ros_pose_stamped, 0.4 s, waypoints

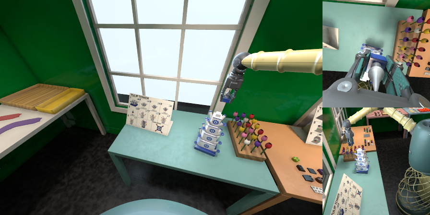R 834 -216 396, 2 0 -100, -18 -98 0, 40. Base. Camera 134 23 795, 76 21 -61, 27 -96 0
pose: {position: {x: 0.8340, y: -0.2159, z: 0.3959}, orientation: {x: -0.996, y: 0.093, z: -0.010, w: 0.001}}
gripper: {position: 0.0396}
base: {forward: 0.0000, left: 0.0000, turn_left: 0.000}

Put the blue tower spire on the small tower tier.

pose: {position: {x: 0.7513, y: -0.1825, z: 0.4111}, orientation: {x: -0.996, y: 0.093, z: -0.003, w: 0.001}}
gripper: {position: 0.0278}
base: {forward: 0.0001, left: 0.0000, turn_left: 0.000}
